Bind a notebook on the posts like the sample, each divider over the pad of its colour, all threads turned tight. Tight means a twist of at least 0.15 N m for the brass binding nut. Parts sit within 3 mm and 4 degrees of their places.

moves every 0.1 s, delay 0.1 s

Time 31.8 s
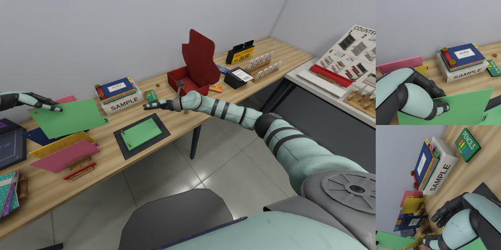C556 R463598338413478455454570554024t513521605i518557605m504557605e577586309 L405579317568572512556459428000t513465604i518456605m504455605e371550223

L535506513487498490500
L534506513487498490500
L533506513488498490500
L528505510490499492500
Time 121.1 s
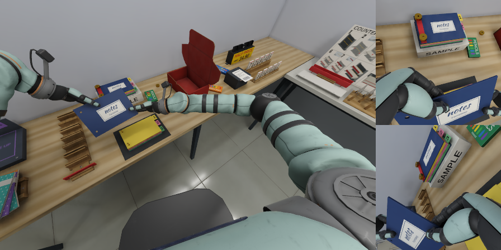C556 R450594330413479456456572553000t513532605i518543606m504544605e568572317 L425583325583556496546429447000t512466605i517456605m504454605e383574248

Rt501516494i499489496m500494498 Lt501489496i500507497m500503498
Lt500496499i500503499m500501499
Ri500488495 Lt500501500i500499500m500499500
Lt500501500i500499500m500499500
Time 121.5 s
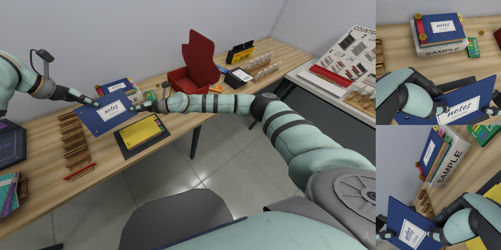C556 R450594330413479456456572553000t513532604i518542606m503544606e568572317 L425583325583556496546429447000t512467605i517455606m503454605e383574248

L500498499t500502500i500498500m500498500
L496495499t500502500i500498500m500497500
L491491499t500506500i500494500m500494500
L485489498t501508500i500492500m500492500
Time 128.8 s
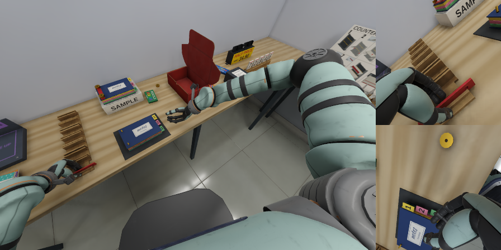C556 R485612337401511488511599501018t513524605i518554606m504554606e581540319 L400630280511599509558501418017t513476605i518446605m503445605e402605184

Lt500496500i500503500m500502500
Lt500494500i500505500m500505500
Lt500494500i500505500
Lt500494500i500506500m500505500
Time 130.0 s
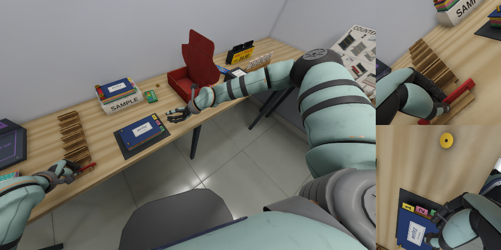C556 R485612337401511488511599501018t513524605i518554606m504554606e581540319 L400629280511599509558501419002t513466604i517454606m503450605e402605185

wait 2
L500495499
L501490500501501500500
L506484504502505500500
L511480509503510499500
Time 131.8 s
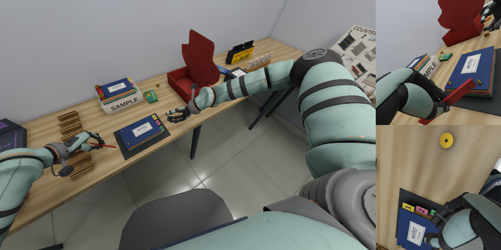C556 R485612337401511488511599501018t513524605i518554606m504554606e581540319 L424613303527594521486525404000t512466604i517454606m503452605e392602205

L519498517506517499500
L518498517506517499500e503504525
L518497517506517499500e505504526
L519497517506517499500e505503527
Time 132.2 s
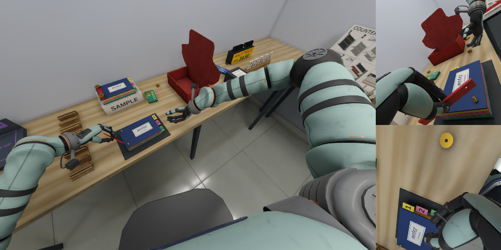C556 R485612337401511488511599501018t513524605i518554606m504554606e581540319 L432613311534592521462534414000t512466604i517454606m503452605e393602216

L519498516506517499500e506502528
L518498516506517499500e508502529
L518498517507517499500
L518501517506517499500
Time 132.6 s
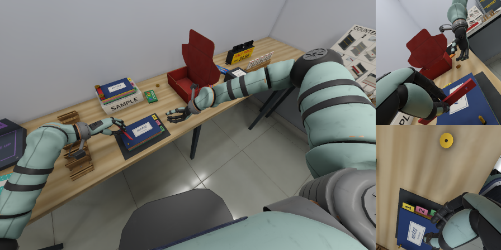C556 R485612337401511488511599501018t513524605i518554606m504554606e581540319 L440613319541589519442542430000t512466604i517454606m503452605e396603228

L515508514505515499500
L512515510504511499500
L507515505503506500500
L503512501
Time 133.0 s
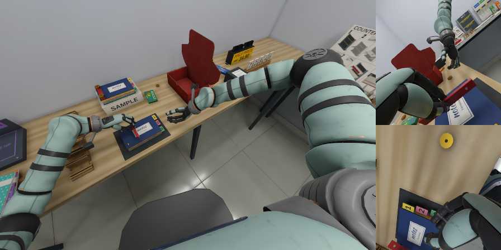C556 R485612337401511488511599501018t513524605i518554606m504554606e581540319 L446618324546587516430547447000t512466604i517454606m503452605e401605236

L501509499
L500506499t501493498i500506498m500502499
Lt500498499i500502499m500501499
Lt500501500i500499500m500499500
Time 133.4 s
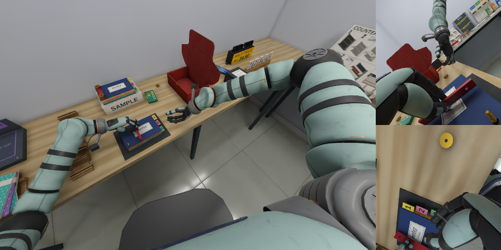C556 R485612337401511488511599501018t513524605i518554606m504554606e581540319 L447622325546587517429547447000t512466604i518454606m503452605e402606236

Lt500501500i500498500m500498500
L500498498499500501500t500501500i500498500m500497500
L499498497497500507500t500502500i500497500m500497500
L499497497496499513500t500506500i500494500m500494500
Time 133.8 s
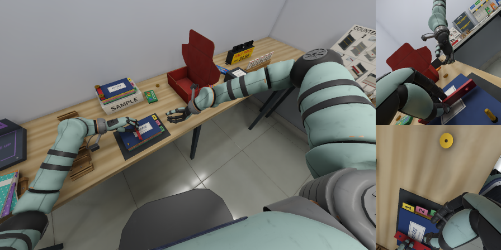C556 R485612337401511488511599501018t513524605i518554606m504554606e581540319 L446622324544588516428545447004t512468604i518452606m503450605e401605236

L500497496495499515500t500509500i500492500m500493500
L500497496494500515500m500495500
L499497497494500515500
L499497496495500515500
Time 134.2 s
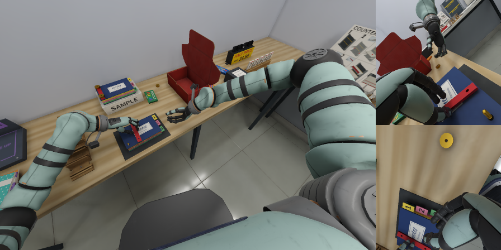C556 R485612337401511488511599501018t513524605i518554606m504554606e581540319 L445622323523597508421523443019t512476604i518444606m503444605e395598240

L500497496495500515500t501501500
L500496497495499514500t501503500i500498500m500498500
L502492499497499509500
L504488501t500503500i500498500e502495511
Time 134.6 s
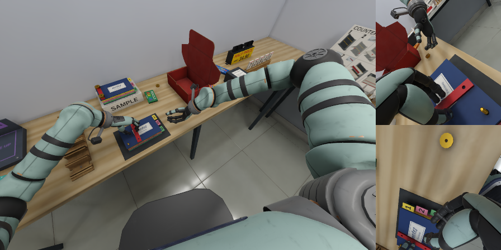C556 R485612337401511488511599501018t513524605i518554606m504554606e581540319 L444621322502600501419502441022t513478604i518443606m503443605e393592246

L503490501
hold
hold
hold
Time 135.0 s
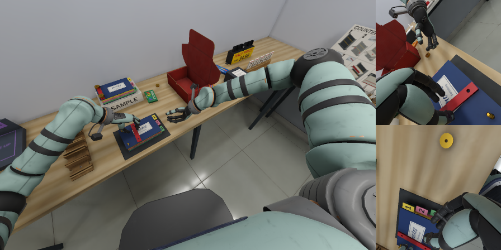C556 R485612337401511488511599501018t513524605i518554606m504554606e581540319 L445618322500600501419501441026t513480604i518441606m503442605e393591247

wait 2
Lt500503501i500495501m501503499
Lt500512502i498485502m501514489
Lt500523501i496476500m501522473
Lt500526498i495475497m501517467
Lt500520497m501508473
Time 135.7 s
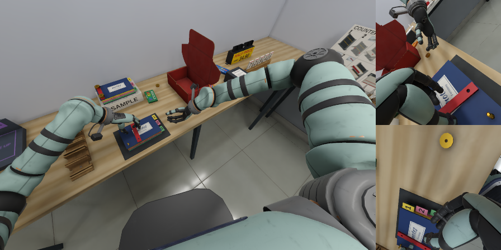C556 R485612337401511488511599501018t513524605i518554606m504554606e581540319 L445618322501600501419501441046t513499606i515419606m504462581e393591247

Lm501502485
Lm501501493
Lm500501495
Lt500494501i500502501m500500496
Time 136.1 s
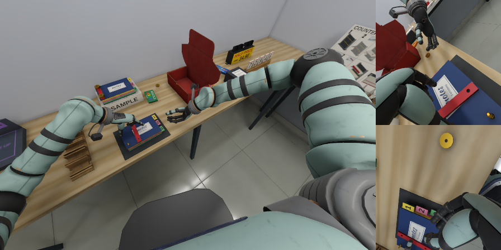C556 R485612337401511488511599501018t513524605i518554606m504554606e581540319 L445618322501600501419501441060t512510603i513411604m505464566e393591247

L501500500500501500500t500490499i500508501
L501502500t500488494i500511496
L501502500500501500500t500488488i500512492
L501502499500502500500t500489488i500512487
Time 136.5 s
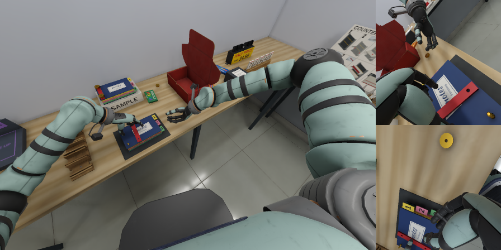C556 R485612337401511488511599501018t513524605i518554606m504554606e581540319 L445619323501600500418501442040t513497599i513424602m505464563e394592247

L501503499t501489491i501510490
L501503500500501501500t501489496i501510494
L501503500t501494499i500503499
L501503500500501500500t500497499i500504499m500500499
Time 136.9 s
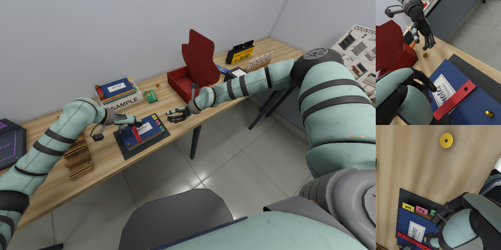C556 R485612337401511488511599501018t513524605i518554606m504554606e581540319 L446621323500600500417500444023t513485591i514435592m505464563e395592248

L501502500500502500500m500499500
L501502499t500498500i501504500m500499500
L501503499500501500500m500500501
L501503500t500501500i500501500
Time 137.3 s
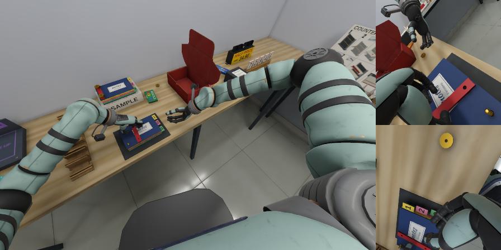C556 R485612337401511488511599501018t513524605i518554606m504554606e581540319 L446623323500600500416500446019t514483591i514439592m505463562e395593248

L501502500499501500500t500498499i500504499m500501499
L501502500t500501500i500501500m500500499
L501502500500502500500t500498499i500503499
L501503500t500499500i500499500
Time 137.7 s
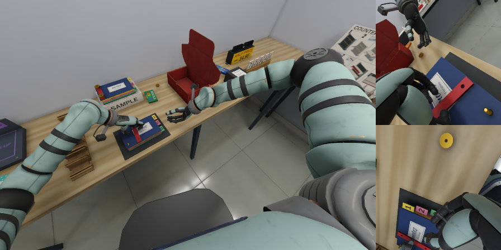C556 R485612337401511488511599501018t513524605i518554606m504554606e581540319 L446625323500600499415500447017t514482590i514441591m505464562e396593248

L501504499m500500501
L500504499
L500502499
hold
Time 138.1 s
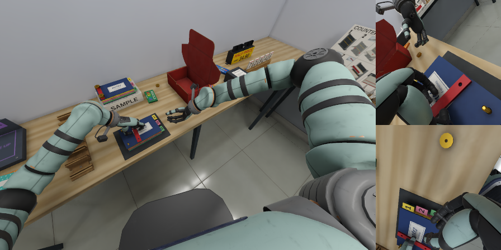C556 R485612337401511488511599501018t513524605i518554606m504554606e581540319 L446627324500600499415500448016t513481590i514440591m505463563e397594248

hold
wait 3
L499498499
hold
L500499499
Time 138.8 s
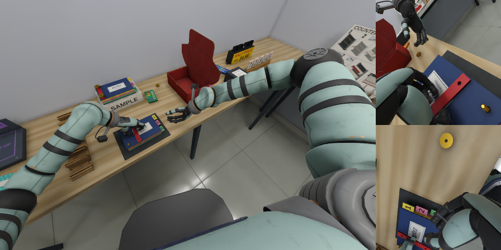C556 R485612337401511488511599501018t513524605i518554606m504554606e581540319 L446627324500600499415500448017t513481590i514440591m505463563e397594248

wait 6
Lt501498500i500502500
Lt501495500i500505500
hold
Li500505500
Li500505500
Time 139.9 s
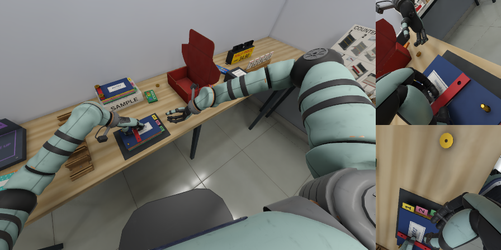C556 R485612337401511488511599501018t513524605i518554606m504554606e581540319 L446627324500600499415500448011t514477590i514444591m505463563e397594248

Lt500499500
Lt500498500i500505500
Lt500497500i500505500
Lt500499500i500501500
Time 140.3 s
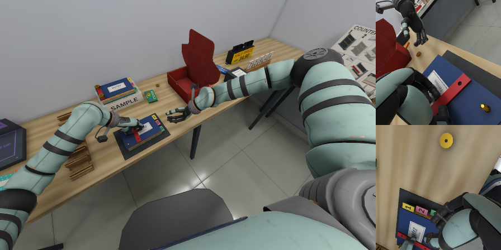C556 R485612337401511488511599501018t513524605i518554606m504554606e581540319 L446627324500600499415500448006t514475591i515449592m505463563e397594248

Lt500499499i500502499m500500499
Lt501497498i501503498m500500497
hold
Lt501496498i501504498m500500497
Lt500496499m500500497
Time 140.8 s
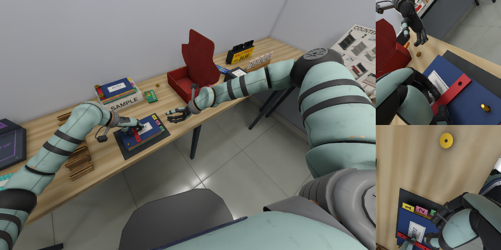C556 R485612337401511488511599501018t513524605i518554606m504554606e581540319 L446627324500600499415500448006t515475590i515449592m505463560e397594248

hold
Lm500500497
L500496499
L500493499
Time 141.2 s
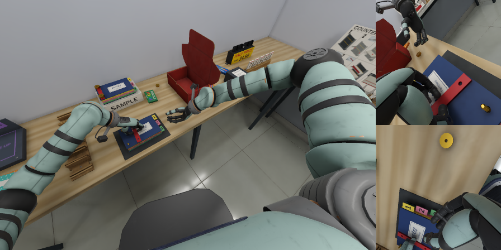C556 R485612337401511488511599501018t513524605i518554606m504554606e581540319 L446627324500600499415500448006t515475591i515449592m505463557e396594248

L498490497501499500500m500500498
L496489495501498501500
L494491494500497501500
L493494493500496500500
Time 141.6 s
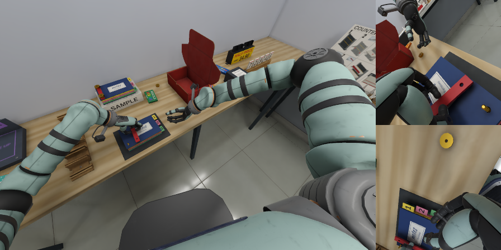C556 R485612337401511488511599501018t513524605i518554606m504554606e581540319 L445623322499600500416499446006t515475591i515449592m505463555e394592247

L492496492500496499500
L491498492500496500500
L495498494
hold
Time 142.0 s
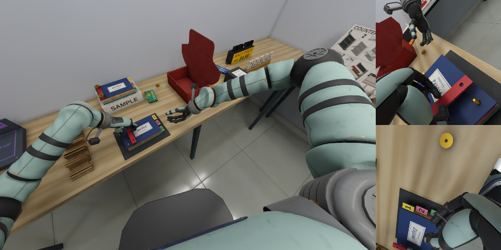C556 R485612337401511488511599501018t513524605i518554606m504554606e581540319 L441622319499600500419499441006t515475591i515449592m505463555e391592243

hold
hold
hold
L495499497499499500500
L491499495497498499500
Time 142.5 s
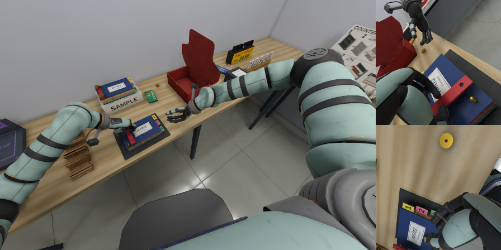C556 R485612337401511488511599501018t513524605i518554606m504554606e581540319 L441622319499600499419499441006t515475591i515449592m505463555e391592242

L490500494496498499500
L490500494496499499500
L494500496497499500500
L499501498
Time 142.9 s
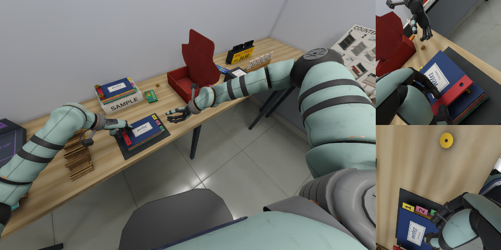C556 R485612337401511488511599501018t513524605i518554606m504554606e581540319 L436623317501600494421497439006t515475591i515449592m505463555e389590241

L500502499500500500500
L501502499
L501502499
L500502499
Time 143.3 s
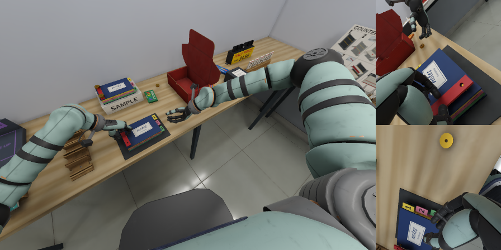C556 R485612337401511488511599501018t513524605i518554606m504554606e581540319 L436624317501600493421497439006t515475591i515449592m505463555e389591240

hold
hold
hold
L501500499
L501501499
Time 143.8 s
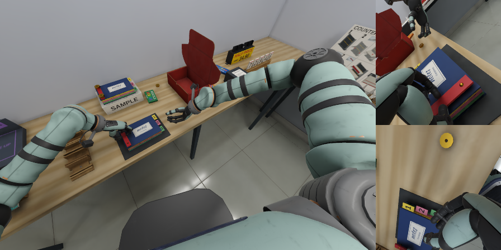C556 R485612337401511488511599501018t513524605i518554606m504554606e581540319 L436625317501600493421497439006t515475591i515449592m505463555e390591240

L500502499
L500502499t500497498i500503499m500499500
Lt500499500i500501500m500499500
Lt500501500i500499500m500501500
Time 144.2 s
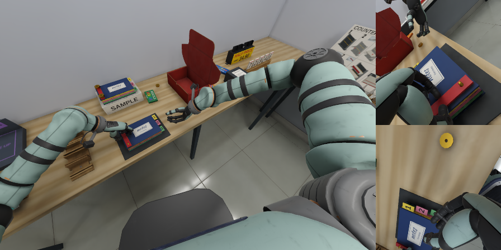C556 R485612337401511488511599501018t513524605i518554606m504554606e581540319 L436626317501600493421497439007t514475591i515449592m505463554e390592240

Lt500502500m500501500
Lt500501500
L500492499t499504500i499495500m500500503
L500484499t500502500m500500505
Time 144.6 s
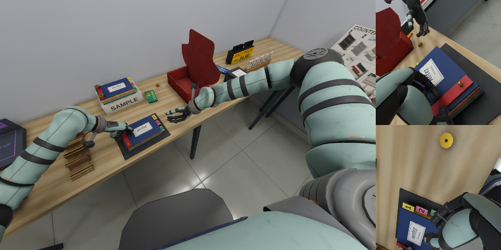C556 R485612337401511488511599501018t513524605i518554606m504554606e581540319 L436625317501600493421497439009t514477591i515447592m505464555e389591240

L501475499t499507501i498491500m500500505
L501470499t499512501i498488500m500500505e495488508
L500479499t499512503i499485502
Lt499510502i499489502
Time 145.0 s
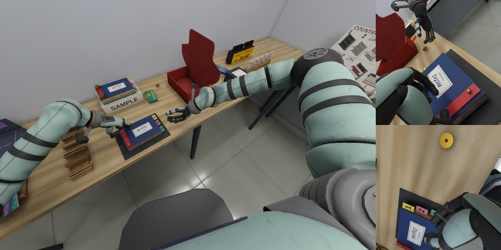C556 R485612337401511488511599501018t513524605i518554606m504554606e581540319 L436616317501600494421497439023t513486592i513437592m505464561e387587242

hold
hold
L501498499
Lt500502502i500497504m500500504
Lt501506508i501492509m499499518
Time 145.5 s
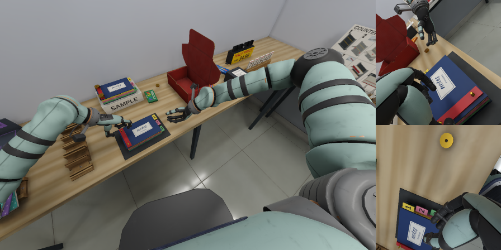C556 R485612337401511488511599501018t513524605i518554606m504554606e581540319 L436615317501600493421497439034t513493594i513428594m505464562e387586242

L500499499t501512510i503486510m498476538
Lt502514507i504487506m498454538
Lt500511503i504494503m499454525
Lt499506500i503497500m500465507
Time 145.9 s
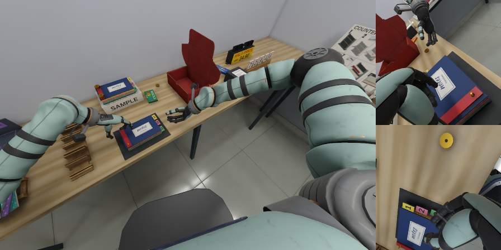C556 R485612337401511488511599501018t513524605i518554606m504554606e581540319 L436615317501600493421497439075t514508603i516412604m503428605e387586242

Lm500483500
Lt499501500
hold
B501497504
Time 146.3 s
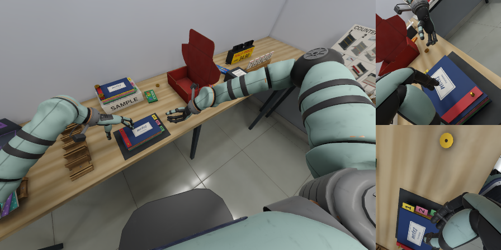C556 R485612337401511488511599501018t513524605i518554606m504554606e581540319 L436615317501600493421497439080t513510603i518414605m503411605e387586242

B504488515
B508477530
B513466544
B517457555
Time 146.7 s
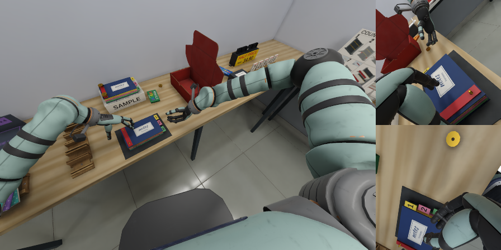C556 R486612338401512488511599501018t513524605i518554606m504554606e583540320 L437615317501600494421497439080t513510603i518414605m503411605e389586244

B519451563
B521447568
B522446570
B521448569
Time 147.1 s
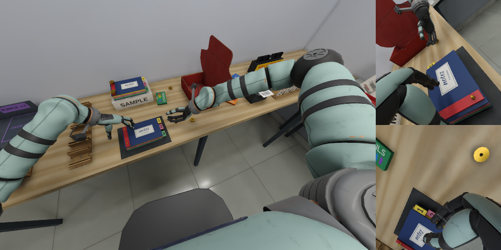C556 R485612337401511488511599501018t513524605i518554606m504554606e580540323 L436615317501600493421497439080t513510603i518414605m503411605e389586241

B519451564
B517457556
B514465546
B510474533
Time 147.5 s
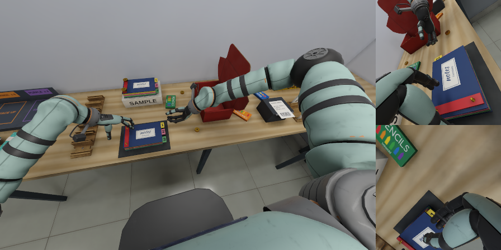C556 R484612337401511488511599501018t513524605i518554606m504554606e580540320 L436615316501600493421497439080t513510603i518414605m503411605e387586241

B505486518
hold
hold
hold
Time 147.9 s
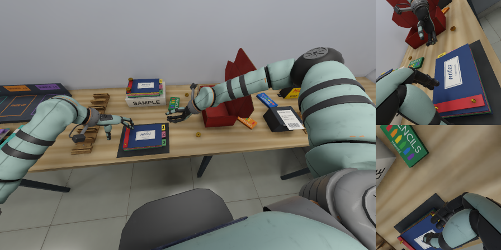C556 R484612336401511488511599501018t513524605i518554606m504554606e580539318 L436615316501600493421497439080t513510603i518414605m503411605e386586241

hold
hold
hold
hold
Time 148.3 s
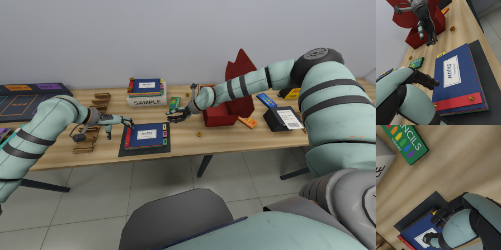C556 R485612337401511488511599501018t513524605i518554606m504554606e581540319 L436615317501600493421497439080t513510603i518414605m503411605e387586242

hold
R501493503503497498500m500501500 L510492499500502500500t500498500i500501500m500503500
R503489509506494495500t500494500i500506500m500507500 L522485501501504500500t500493501i500506500m500509500
R506486515508492493500t500489500i500511500m500511500 L535483503501506500500t500488501i500509500m500513500
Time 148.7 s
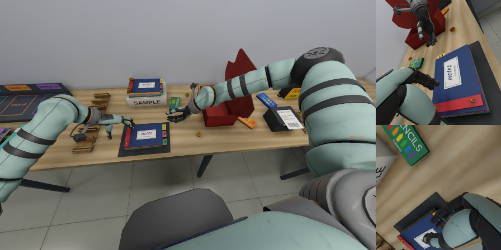C556 R485611338402514486513599505018t513524605i518555606m504555606e580537319 L440613317501600494420497441080t513509604i518416606m503412605e388585246

R507484518510490492500 L545483504501508500500t500485501m500513500
R507486519511489491500 L550488504501509500500t500487500i500508499m500512500
R506489519512488491500 L551494504501509499500t500488500i500510499m500512500e528505530
R506492519512488491500 L551497504501509499500t500494500i500510500m500505500e532507528
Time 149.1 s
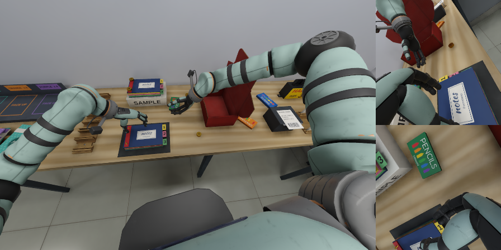C556 R488606346408529474523595523039t513514605i518565606m504565606e576530319 L459608319500600495413497451054t513494605i518426605m503428605e397585259

R506494518512489491500 L551498504502509499500t500495500i500505500m500505500e533505527
R505495518512489490500 L552498504502510500500t500498500i500501500m500501500e535503526
R505496518511489490500 L552498504502510500500t500494500i500503500m500502500
R505496518511489491500 L551498504502509499500t500501500i500501500m500500501
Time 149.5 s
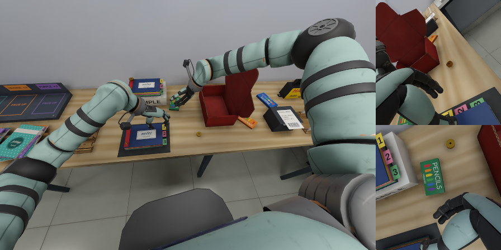C556 R491604355419547465530585544040t513513605i518565606m504565606e570526319 L482607322499600497407498464042t513488605i518433605m503433605e412585270

R505497518512489491500 L550499503502509499500t500496500i500504500m500502500
R505497517512489491500 L550502504502509499500t500501500i500499500m500501500
R505497517512489491500 L549508504501509499500i500499500
R505497518512489491500 L544519503501508499500
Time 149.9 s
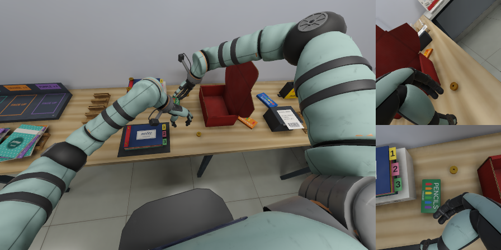C556 R494604363433564462531571563040t513513605i518565606m504565606e564525319 L505609324500600498402499478038t513486605i517436605m503435605e430584278

R505497517511489491500 L537527502502506499500
R505497517512488490500 L527528502502504499500
R504497517512488490500 L517523501501503499500
R504497517512489491500 L507512500
